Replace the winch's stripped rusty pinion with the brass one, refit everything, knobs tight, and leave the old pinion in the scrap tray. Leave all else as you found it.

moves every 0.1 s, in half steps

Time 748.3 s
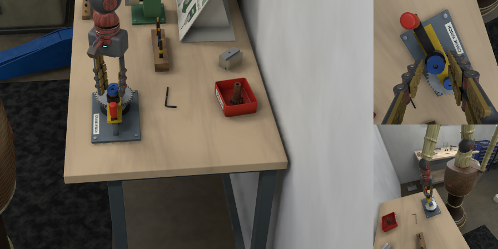C541 R453759586500600500402500522042e406599563

R499498498500384500500
R499498498501382502500
R499496498502382501500
R497496497502384499500
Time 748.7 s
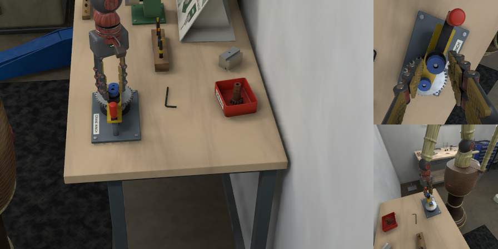C541 R453759586499600500418499442042e406599564

R497496497502384499500
R497496497500382500500
R499498498500382500500
R499498498502390499480
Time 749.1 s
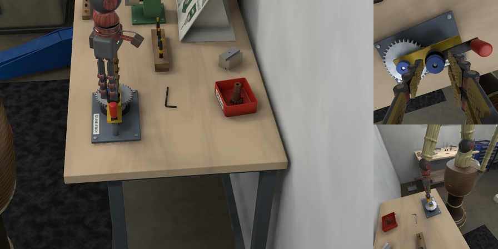C541 R453759586500600500488500401042e406599564

R499498498502426499500
R499496496500464500500
hold
hold
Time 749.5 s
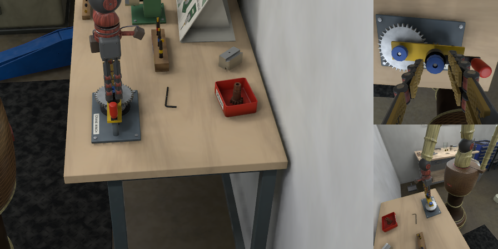C541 R453759586500600500523500403041e406599563

hold
hold
hold
hold
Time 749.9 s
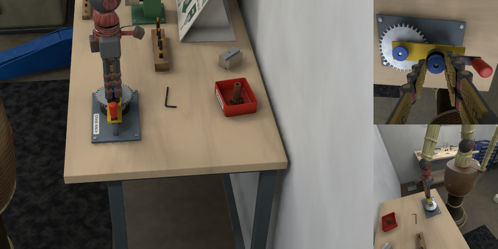C541 R453759586500600500523500403030e406599564

R499498496500546500500
R499498496500592500490
R499498496500616500500
R499498496500618500500
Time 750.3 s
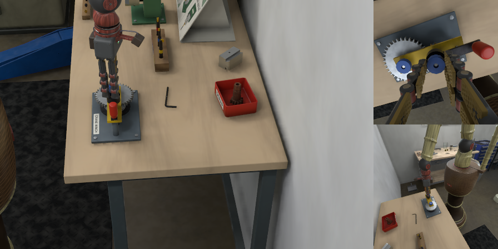C541 R453759586500600500472500404029e406599563

R499498496498618501500
R499498496498618501500
R498498494498618499500
R498498494498616501500
